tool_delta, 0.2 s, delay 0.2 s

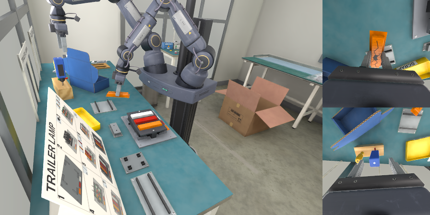R -498 245 966, -1 100 -1, 61 -1 -79, 75. L -197 444 899, -17 99 -1, 6 0 -100, 29. Base. Camera 525, 5 50 87, 99 -10 0

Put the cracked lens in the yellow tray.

R521504487500500500500 L442578502503500513494 B500500500
